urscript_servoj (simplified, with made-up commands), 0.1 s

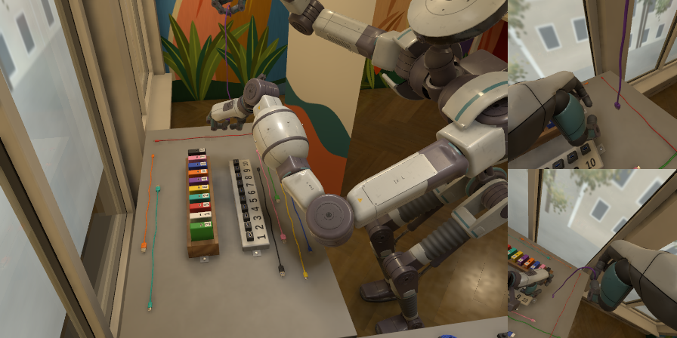R joints 125 57 -47 103 76 -107 37, 693 -349 505, 0 0 -100, 100 1 0, 0, tips 22 47 134, 28 67 137, 9 55 79. L joints 96 13 -64 103 39 -79 72, 730 -233 146, -3 -38 -92, -98 18 -4, 10, tips 24 -37 133, 26 -80 136, 9 -54 93. Torso joints 369. Base. Camera 811 942 880, -12 -78 -61, -99 15 0
right: servoj([2.1891, 0.9969, -0.8174, 1.8031, 1.3190, -1.8684, 0.6439])
right: rq_move(255)
right: set_thumb([0.022, 0.047, 0.134])
right: set_index([0.028, 0.067, 0.137])
right: set_middle([0.009, 0.055, 0.079])
left: servoj([1.6697, 0.2272, -1.1111, 1.7913, 0.6732, -1.3817, 1.2621])
left: rq_move(233)
left: set_thumb([0.024, -0.037, 0.133])
left: set_index([0.026, -0.080, 0.136])
left: set_middle([0.009, -0.054, 0.093])
set_torso([0.369])
set_base([0.000, 0.000, 0.0000])

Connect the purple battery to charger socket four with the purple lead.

right: servoj([2.1997, 1.0103, -0.8443, 1.7848, 1.3572, -1.8211, 0.5817])
right: set_thumb([0.028, 0.072, 0.118])
right: set_index([0.033, 0.044, 0.120])
left: servoj([1.6692, 0.2303, -1.1090, 1.7716, 0.7088, -1.3437, 1.2026])
left: set_thumb([0.024, -0.036, 0.133])
left: set_index([0.026, -0.080, 0.135])
set_torso([0.371])
set_base([0.000, 0.000, -0.0001])
